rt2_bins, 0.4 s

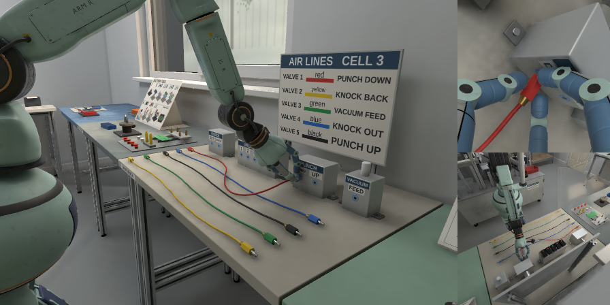R 613 -138 53, 68 -17 -71, 17 -91 38, 18, tips 0 -16 145, 15 4 147, -13 15 148. Base. Camera -2 -705 349, 55 79 -28, 82 -57 0

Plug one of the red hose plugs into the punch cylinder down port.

0 123 126 127 131 121 136 214 128 128 128 122 137 125 128 128 128 128 128 128
